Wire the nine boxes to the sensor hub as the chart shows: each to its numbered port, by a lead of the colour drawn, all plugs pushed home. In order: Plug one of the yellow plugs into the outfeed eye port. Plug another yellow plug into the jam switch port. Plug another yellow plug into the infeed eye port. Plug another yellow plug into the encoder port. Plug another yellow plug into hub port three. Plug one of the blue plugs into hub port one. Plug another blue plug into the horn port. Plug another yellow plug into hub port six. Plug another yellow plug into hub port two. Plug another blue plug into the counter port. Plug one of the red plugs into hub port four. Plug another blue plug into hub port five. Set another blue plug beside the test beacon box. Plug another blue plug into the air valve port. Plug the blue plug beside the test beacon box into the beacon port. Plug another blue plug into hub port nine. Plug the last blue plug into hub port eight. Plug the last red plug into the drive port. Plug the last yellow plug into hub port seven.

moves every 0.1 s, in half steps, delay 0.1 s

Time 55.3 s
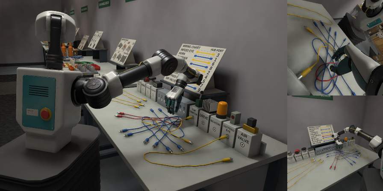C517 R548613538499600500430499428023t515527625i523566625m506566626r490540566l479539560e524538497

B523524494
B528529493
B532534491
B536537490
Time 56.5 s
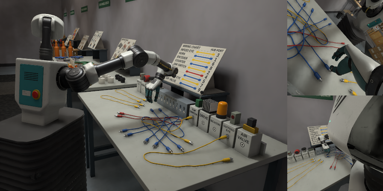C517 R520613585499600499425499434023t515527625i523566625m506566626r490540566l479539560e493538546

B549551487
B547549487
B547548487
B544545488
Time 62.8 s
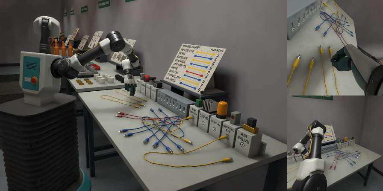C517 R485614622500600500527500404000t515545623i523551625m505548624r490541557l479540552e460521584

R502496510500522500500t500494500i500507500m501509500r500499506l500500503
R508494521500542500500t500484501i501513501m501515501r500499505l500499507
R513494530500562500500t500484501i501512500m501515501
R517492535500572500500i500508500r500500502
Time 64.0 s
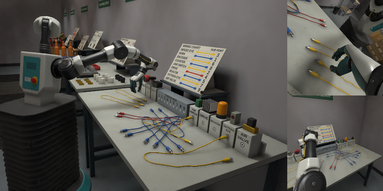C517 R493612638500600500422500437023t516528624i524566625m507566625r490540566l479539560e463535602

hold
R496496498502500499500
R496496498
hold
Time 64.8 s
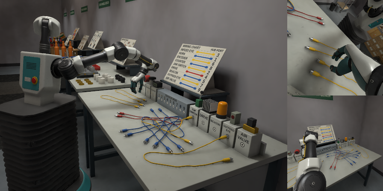C517 R494615638500600500419500441023t516528624i524566625m507566625r490540566l479539560e464537602

R517572471
R509558481
R500532493
R497510500
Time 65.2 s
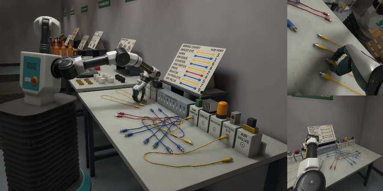C517 R498628633500600500420500440023t516528624i524566625m507566625r490540566l479539560e466545602

hold
Rt500503500i500498500m499499500
Rt500508498i500496499m499496499r500500498l500500498
Rt501513497i499493498m499494498r500500497l500500497
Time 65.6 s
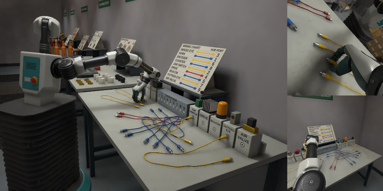C517 R498630633500600500420500440022t516528624i524566625m507566625r490540566l479539560e466546603

R497500500t501516495i499491497m500492497
Rt501514495i499492498m500493497r500500497l501500497
Rr500500497
Rt501513496i499491498m500493498l501501498
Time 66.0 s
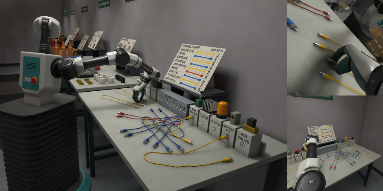C517 R498630633500600500420500440010t516537622i523562624m506562624r491540562l479539556e466546603

Rr500500497l500500498
Rt501514495m500492497l500500498
Rt501515495i498490497m499491497r499501497l500500498
hold
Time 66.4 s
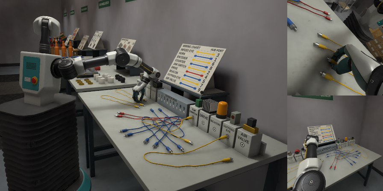C517 R498630633500600500420500440009t516536623i524561625m506561624r491540559l479539553e466546603

hold
Rt501516494r500501499l500501499
R497496500
R497490500
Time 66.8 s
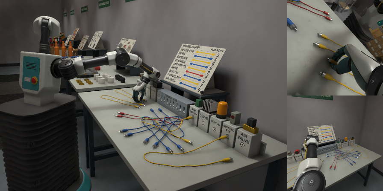C517 R498630633500600500420500440009t516536623i523561625m506560624r490541557l479540552e466546603

R497478500i499491497r500501499l500501499
R494460499
R494450499
R496446498
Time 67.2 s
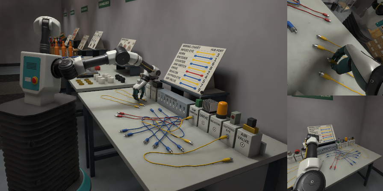C517 R498625633500600500420500440009t516536623i523560625m506560624r490542556l478541551e466544602

R495454496500494500500
R493466493500486500500
R485478489500468500500
R477486482500448500500
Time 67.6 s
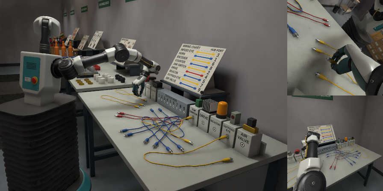C517 R497617633500600500424500435009t516536623i523560625m506560624r490542556l478541551e466539599

R472488478500432500500
R470490475500428500500
R470490475499428498500
R470490475497426500500
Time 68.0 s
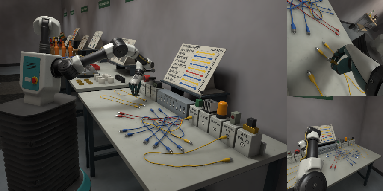C517 R492616628500600501462501408009t516536623i523560625m506560624r490542556l478541551e463531596

R471490476498428501500
R470490475500428500500
R475492478500440500500
R481492484500456500500
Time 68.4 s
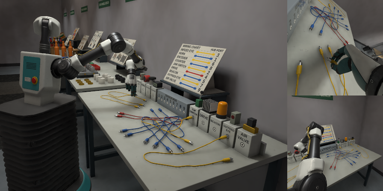C517 R487615623500600501512501401009t516536623i523560625m506560624r490542556l478541551e461523588

R489494491498476501500
R493496497500490500500
hold
hold
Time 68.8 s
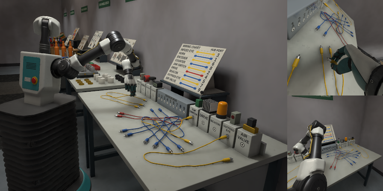C517 R485614622499600500528500404009t516536623i523560625m506560624r490542556l478541551e460522584

hold
B501500500
B506503504
B514509512
B524516520
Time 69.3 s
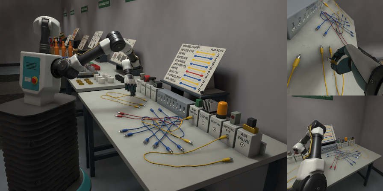C517 R485614622499600501528501404009t516536623i523560625m506560624r490542556l478541551e460521586

B533521526
B539525530
B542527533
B541527533
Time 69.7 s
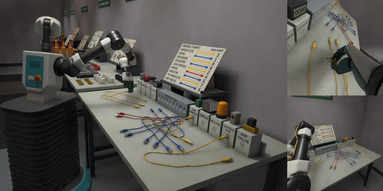C517 R479614649500600500535500406009t516536623i523560625m506560624r490542556l478541551e457521610

B538524530
B532520525
B524515519
B514509512
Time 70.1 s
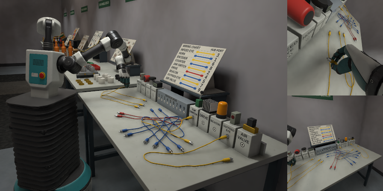C517 R469614681500600500543500410009t516536623i523560625m506560624r490542556l478541551e451522639

hold
hold
hold
hold
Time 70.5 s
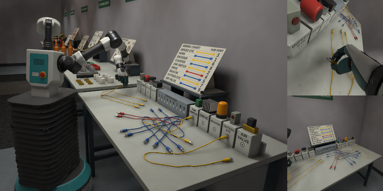C517 R467614687499600500545501411009t516536623i523560625m506560624r490542556l478541551e450522644

hold
hold
hold
hold
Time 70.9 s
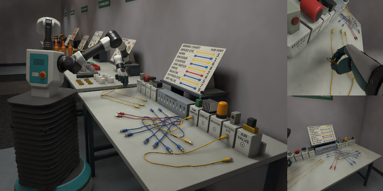C517 R467614687500600500545500411009t516536623i523560625m506560624r490542556l478541551e449521646

hold
hold
hold
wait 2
R533496519
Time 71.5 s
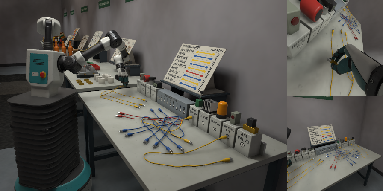C517 R467614687499600500545500411009t516536623i523560625m506560624r490542556l478541551e449521645

R568498538498500501500
R587508547
R581518543500500503500
R553522527
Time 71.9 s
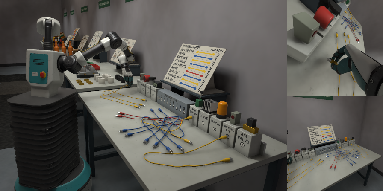C517 R478615693499600499544500410009t516536623i523560625m506560624r490542556l478541551e449524653

R521520510
R510512503
R513502505
R515496507
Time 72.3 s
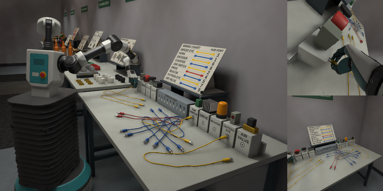C517 R486620697497600499545500410009t516536623i523560625m506560624r490542556l478541551e449529658

R512496506
R510496503
R507496503
R506496501
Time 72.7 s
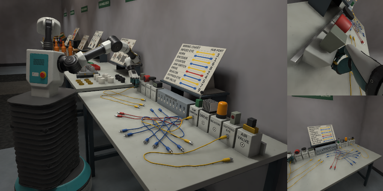C517 R488620699497600499545500410009t515536623i523560625m505560624r490542556l478541551e448530660

hold
hold
hold
R503496500t503521491i499490497m500490495r499501500
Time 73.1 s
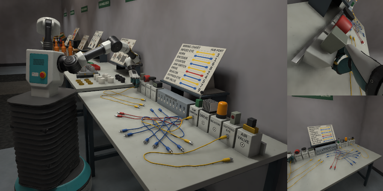C517 R489620699497600499544500410009t514536623i523560625m505560625r490542556l478541551e448531661

R504496502t503522491
R508496504t504523491i499489497m500488495
R509496506
R512496506
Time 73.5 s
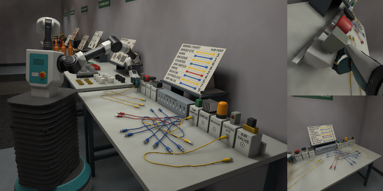C517 R489620699497600499544500410009t514536623i523560625m506561625r490543556l478542551e448531661

R512496506
R511498505
R508496504
R508496504500498497500
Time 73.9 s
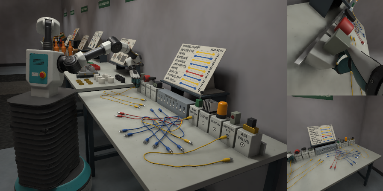C517 R491620700497600499544500410008t513537623i524560625m506561625r489543556l478542551e448532662

Rt507522491i498488496
hold
hold
R501496502502500496500t508522490i498488495
R497496500504500492500
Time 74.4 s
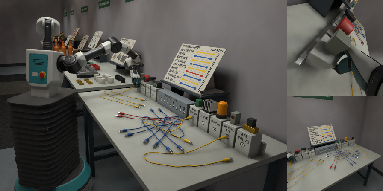C517 R491620700497600498545500411008t512537623i523560625m506561625r489543556l478542551e448532663

R493496497504500492500
R491496494504500492500
R492496496
hold
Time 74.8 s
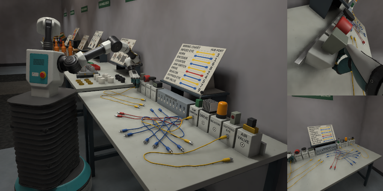C517 R490620700502600501545500411008t514537623i523560625m506560625r489543556l478542551e448530661

hold
Rt503512496i499494498m500494497
R497496495t499500500i500499500m500499500
Rt500498500i500502500m500502500
Rt500497500i500504500m500504500
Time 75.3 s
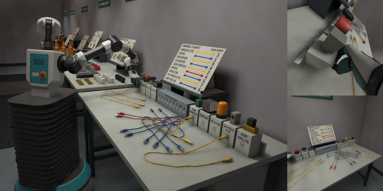C517 R490620699503600501545500411010t515535623i523561625m507560625r489543556l478542551e448530660

Rt500497500i500504500m500504500
hold
Rt500498500r500499502l500499501
Rt500497501m500501500r500498504l500499504
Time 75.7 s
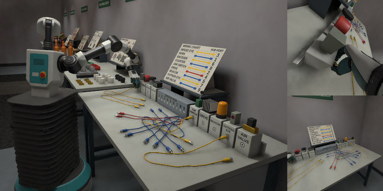C517 R490620699503600501545500410018t515532623i523565625m506565625r489543556l478542551e448530660

Rr500499503l500499503
Rr500499506l501499505
R498486497t500499500i500501500l501500503
R498470497r500499505l500501503
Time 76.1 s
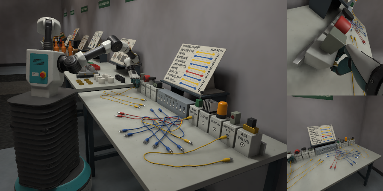C517 R490620699503600501545500410021t514529624i524565625m506566625r490541561l478540555e448530660

R478456489r500500502l500500502
R441452471500500503500r500500502
R411462457498500504500
R401478452498500504500l501500501
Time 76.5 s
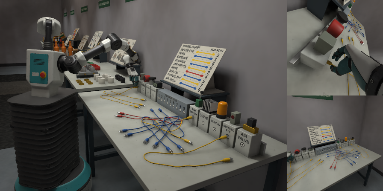C517 R485613697502600501545500411022t514528624i524566625m506566625r490540565l478540558e448525655

R420492463
R459498480l501499501
hold
hold
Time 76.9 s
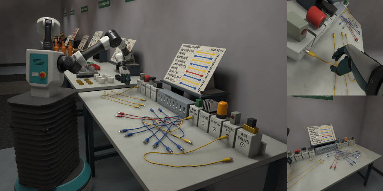C517 R470611689501600501545500411022t514528624i524566625m506566625r490540566l479540559e448520646

hold
hold
R505496489498512501500
R517498479498526501500
